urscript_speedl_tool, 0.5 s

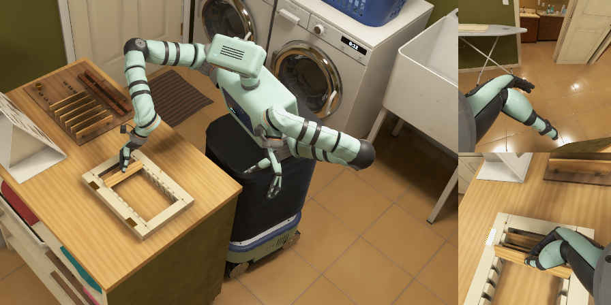R -228 1457 1209, -12 58 -81, -47 69 56, 0, tips 13 31 105, 14 45 106, 6 37 56. L 208 1250 1012, -59 69 -41, -73 -25 63, 81, tips 13 10 103, 18 -89 104, 3 -89 105. Base. Camera 1505, 7 74 67, 100 -10 0

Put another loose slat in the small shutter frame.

speedl(in_tool([-0.005, -0.004, 0.004, 0.00, 0.00, 0.00]), a=5) # right
rq_move(255) # right
set_thumb([0.000, 0.000, 0.000]) # right
set_index([0.000, 0.000, 0.000]) # right
set_middle([0.000, 0.000, 0.000]) # right
speedl(in_tool([0.000, 0.000, 0.000, 0.00, 0.00, 0.00]), a=5) # left
rq_move(0) # left
set_thumb([0.000, 0.000, 0.000]) # left
set_index([0.000, 0.000, 0.000]) # left
set_middle([0.000, 0.000, 0.000]) # left
set_base([0.000, 0.000, 0.000])
